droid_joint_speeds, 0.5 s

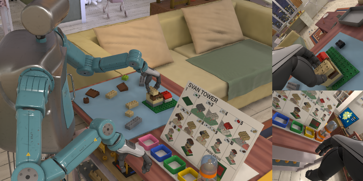R joints -3 60 -1 138 37 -77 42, 385 -321 947, 0 0 -100, 100 0 0, 57, tips 15 10 124, 21 83 125, 4 83 125. L joints 31 33 -23 104 11 -91 52, 532 320 908, 1 0 -100, -87 -49 -1, 26, tips 15 -25 124, 21 -65 125, 4 -66 125. Torso joints 338. Base. Camera 308 -1316 1852, 7 86 -50, 100 -8 1

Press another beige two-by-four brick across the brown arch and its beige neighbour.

[0.00, 0.00, 0.00, 0.00, 0.00, 0.00, 0.00, 0.40, 0.000, 0.000, 0.000, 0.000, 0.000, 0.000, 0.000, 0.000, 0.000, -0.03, -0.01, -0.01, -0.03, -0.03, 0.04, 0.02, 0.88, 0.000, 0.000, 0.000, 0.000, 0.000, 0.000, 0.000, 0.000, 0.000, 0.000, 0.000, 0.000, 0.000]
